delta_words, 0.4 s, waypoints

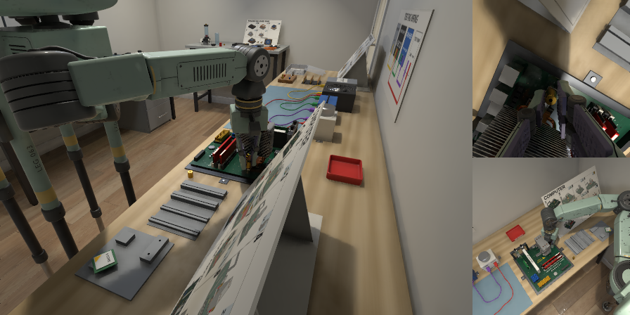R 33 351 586, 2 100 4, -99 3 -14, 15. Base. Camera 410, 0 51 86, 100 -1 0

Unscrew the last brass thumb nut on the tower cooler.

R left 1 tipnear 1 ccw 27 tipright 1 close 8 B499500500
